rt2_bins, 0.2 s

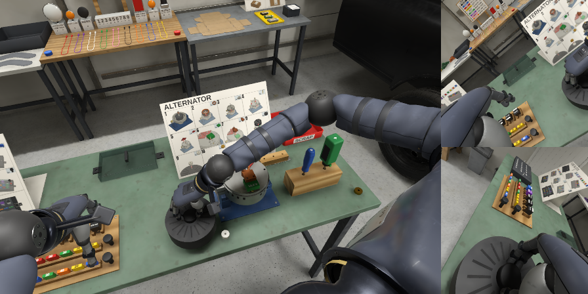R 496 181 106, 0 0 -100, 56 83 0, 32, tips 14 21 124, 25 68 126, 7 68 125, -10 41 57, -21 40 52. L 460 401 321, 0 0 -100, -94 34 0, 96, tips 15 12 123, 24 -106 124, 6 -106 125, -10 -40 66, -22 -39 59. Base. Camera 101 313 804, 58 -39 -71, -59 -81 -4

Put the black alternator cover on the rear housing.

0 128 126 164 128 128 128 209 128 128 128 128 128 128 128 128 128 128 129 127 128 129 127 128 128 128 128 128 128 0 128 128 128 128 128 128 128 128 128 128 128 128 128 128 128 128 128 128
